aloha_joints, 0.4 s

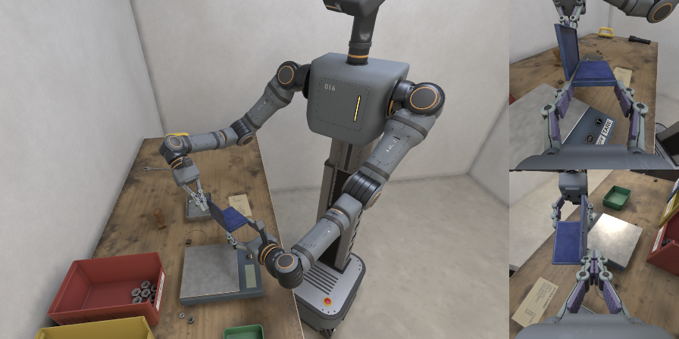R joints 23 31 84 82 -92 -67, 559 -229 160, 19 78 -59, 96 -27 -4, 0. L joints 38 -11 46 67 -96 84, 531 -98 115, -26 -94 -23, -97 26 3, 71. Torso joints 825. Camera 935 306 766, -62 -52 -59, -63 78 -3
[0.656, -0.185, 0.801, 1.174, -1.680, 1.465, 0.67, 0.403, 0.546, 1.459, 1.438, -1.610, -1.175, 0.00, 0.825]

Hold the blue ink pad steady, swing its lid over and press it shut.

[0.657, -0.184, 0.799, 1.175, -1.678, 1.464, 0.55, 0.239, 0.567, 1.744, 1.465, -1.544, -1.020, 0.00, 0.825]
